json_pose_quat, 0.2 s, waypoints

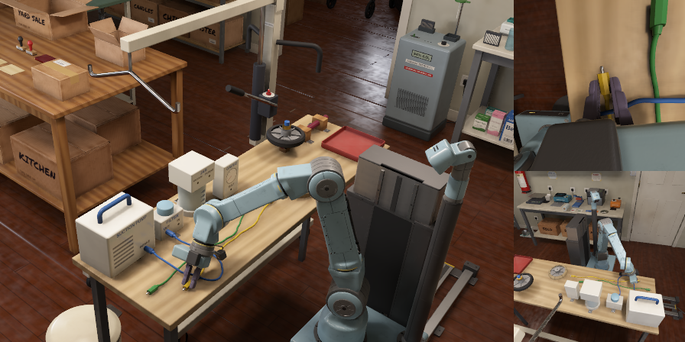R 404 -312 16, 52 9 -85, 15 -99 -1, 14. Base. Camera 1273 532 1174, -67 -50 -54, -62 78 6
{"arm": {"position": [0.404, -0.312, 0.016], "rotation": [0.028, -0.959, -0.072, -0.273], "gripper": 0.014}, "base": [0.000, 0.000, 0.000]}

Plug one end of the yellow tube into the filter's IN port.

{"arm": {"position": [0.401, -0.316, 0.046], "rotation": [0.022, -0.960, -0.051, -0.274], "gripper": 0.000}}
